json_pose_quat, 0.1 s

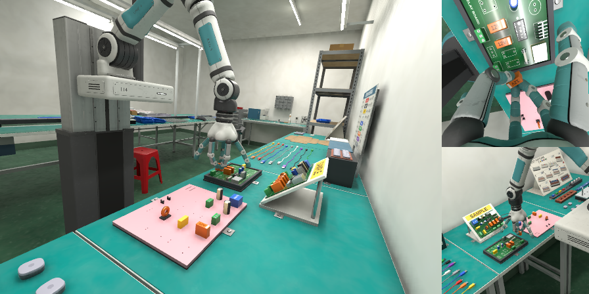R 530 65 65, 0 0 -100, 32 -95 0, 11, tips 0 -15 146, 98 -32 141, 8 11 147, -8 11 146, -97 -31 140. Base. Camera 850 -522 275, -47 86 -22, 86 50 9
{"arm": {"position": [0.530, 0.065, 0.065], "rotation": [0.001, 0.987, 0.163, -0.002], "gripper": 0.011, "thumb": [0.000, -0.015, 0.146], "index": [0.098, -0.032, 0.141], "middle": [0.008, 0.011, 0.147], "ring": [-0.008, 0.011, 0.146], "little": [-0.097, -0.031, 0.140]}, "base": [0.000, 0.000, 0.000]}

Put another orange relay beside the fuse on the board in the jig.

{"arm": {"position": [0.528, 0.078, 0.047], "rotation": [0.000, 1.000, 0.020, 0.001], "gripper": 0.000, "thumb": [0.000, -0.012, 0.144], "middle": [0.006, 0.008, 0.145], "ring": [-0.006, 0.008, 0.144]}}
